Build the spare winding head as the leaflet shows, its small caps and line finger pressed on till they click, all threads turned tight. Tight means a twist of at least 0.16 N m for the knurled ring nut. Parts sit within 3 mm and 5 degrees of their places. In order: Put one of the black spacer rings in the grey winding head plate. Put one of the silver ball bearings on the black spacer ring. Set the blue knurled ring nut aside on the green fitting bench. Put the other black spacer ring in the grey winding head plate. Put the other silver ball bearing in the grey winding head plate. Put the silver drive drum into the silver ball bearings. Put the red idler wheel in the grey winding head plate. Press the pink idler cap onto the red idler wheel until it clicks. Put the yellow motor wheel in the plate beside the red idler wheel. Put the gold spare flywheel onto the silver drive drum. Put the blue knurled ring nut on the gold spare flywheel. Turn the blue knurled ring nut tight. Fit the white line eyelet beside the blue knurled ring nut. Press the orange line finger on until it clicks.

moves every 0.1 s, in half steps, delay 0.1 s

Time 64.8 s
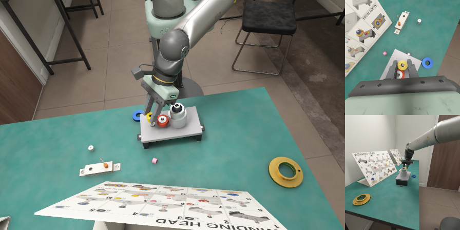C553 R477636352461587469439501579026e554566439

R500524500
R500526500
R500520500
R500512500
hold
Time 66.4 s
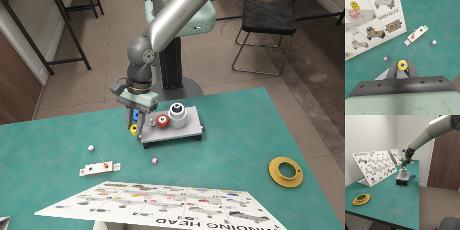C553 R463639340483587454405499533026e527553427

R477556477499432498500e409518457
R483562482499434498500e416534459
R489562491499448498500
R497554497499468498500
R502538499498484499500
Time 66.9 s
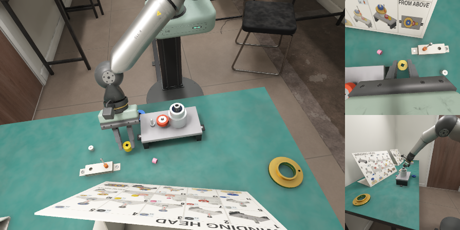C553 R458655335511587452403500478026e508561417

R500522500
R500510500
hold
R500504500502500501500
hold
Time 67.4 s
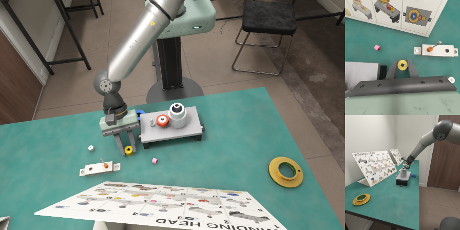C553 R458659335513586452404500473026e507562417

hold
R500500500
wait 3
R500500500500500500516
hold
hold
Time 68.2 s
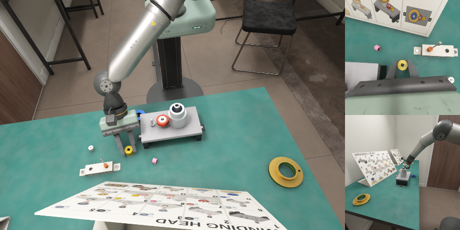C553 R458659335513587452404500473043e507562417

hold
hold
R500488500
R500470500500498500500
R508448500512484505500
R516434498527464509500
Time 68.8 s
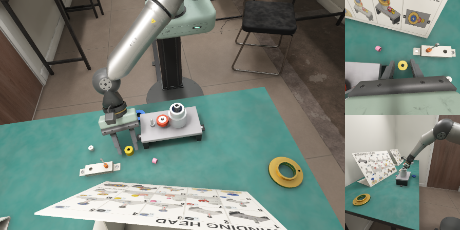C553 R459652335514588456405499469042e507559418

R529436492538450517500
R542450486540446524500
R559474480540442531500
R566498476536440534500
R565522474532444535500
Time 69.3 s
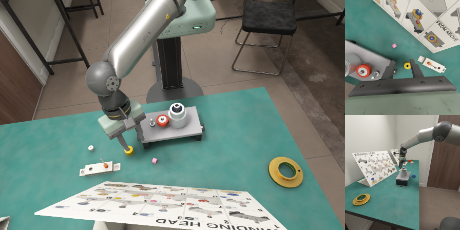C553 R471642331503600496434499425042e506570415

R560538475526448534500
R539544483516460527500
R519540493509476516500
R505524496504490507500
R499510498501496502500
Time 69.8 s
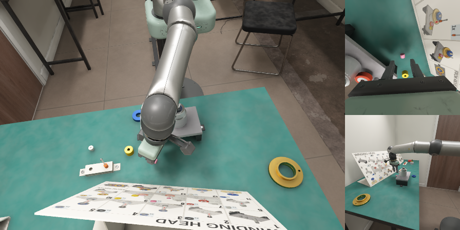C553 R480651327480598509460500408042e501587411

hold
hold
R500504500500500500486
R500520500
R501536502
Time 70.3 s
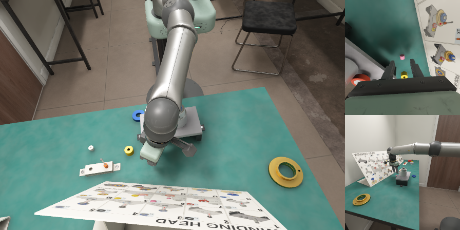C553 R480653327480598508461500408028e502588412

R500540500
R502534499
R498526501
R500514500
hold
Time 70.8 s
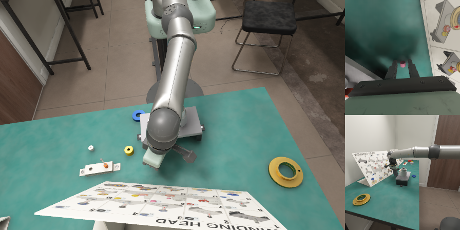C553 R480661327480598508461500408028e501593411

R500502500
hold
hold
R500500500500500500481
hold
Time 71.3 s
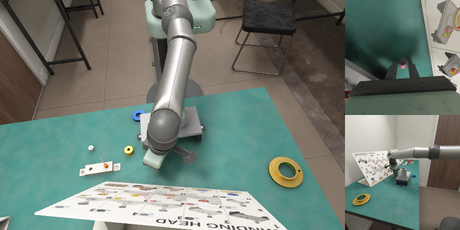C553 R480661327480598508461500408027e501593411

hold
hold
R500498500
R500488500
R500472500499500496500
R501450502493500481500
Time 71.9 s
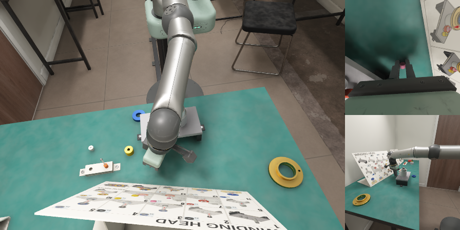C553 R480658327481598508461500408015e502590412

R501436504487500466500
R506428515477500448500
R513426523470500429500
R517434533468500424500e472390525
R514452536472498429500
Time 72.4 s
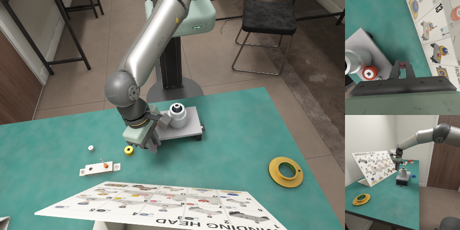C553 R483639333539590483461500408015e505560417

R514468542474498435500
R511474547474500437500
R510480551476498436500
R509486554476498436500
R505490555477498440500
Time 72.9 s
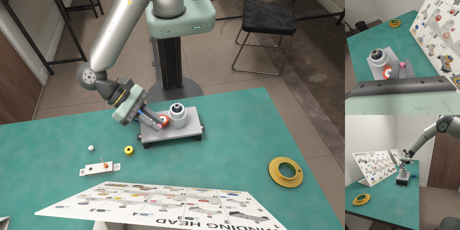C553 R487633346582546466462500408015e488550420

R506494552479498446500
R503502541485498461500
R500510523492500477500
R501508510497500490500
hold
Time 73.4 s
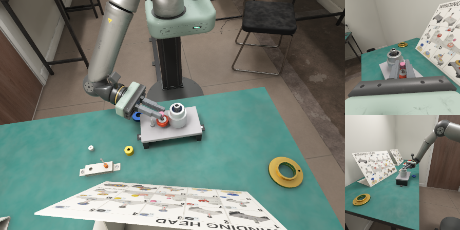C553 R488633354590521463462500408015e478554419

hold
hold
R498506501501498502500
R499512502499498504500
R499514502
R500512500
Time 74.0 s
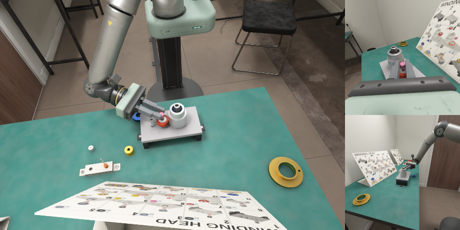C553 R487635354590522464463499407015e478556418

R500510500
R500512500
R498514501
R499514502
R499508502
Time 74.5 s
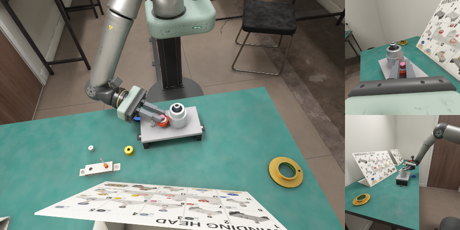C553 R487638354590522463463498407015e477558418

R499512502
hold
R499510502
R499508502
R499504502503500503500
R499500502
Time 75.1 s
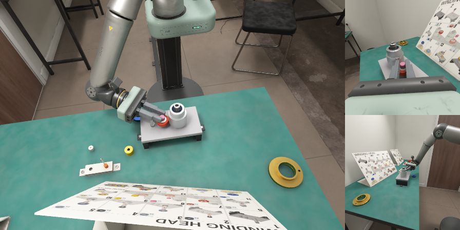C553 R487638354591521463463498407015e477558418

R499498502
R499496502
hold
hold
R500500500500500500500
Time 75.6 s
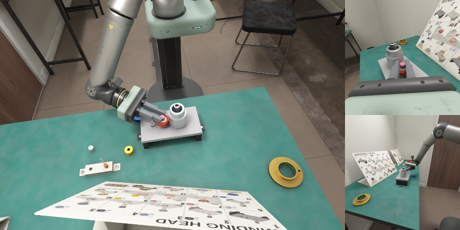C553 R488638354590523463462499407015e478557418

hold
hold
hold
R500500500500500500510
R500500500500500500509
hold
